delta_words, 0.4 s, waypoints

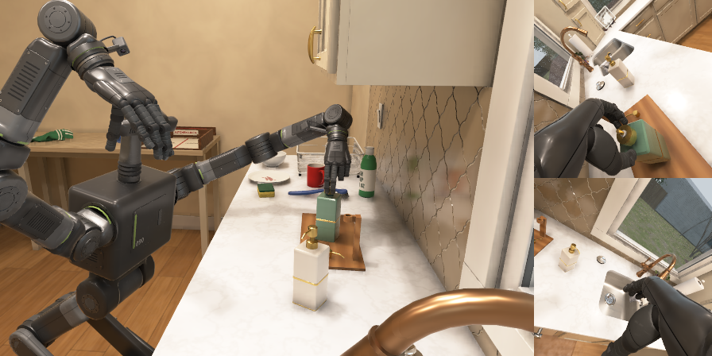R -222 147 666, 0 100 0, 94 0 -35, 96, tips 15 -12 123, 21 106 124, 4 106 125, -13 107 122, -28 104 102. L 193 369 1135, 0 100 -3, 16 3 99, 43, tips 15 -19 124, 23 -77 125, 7 -77 125, -10 -41 62, -22 -41 55. Base. Camera 546, 0 29 96, 100 0 0

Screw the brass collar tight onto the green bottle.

R right 0 L left 3 near 1 ccw 19 close 1t500500500i500502500m500501500r500501503l501502504 B500500500
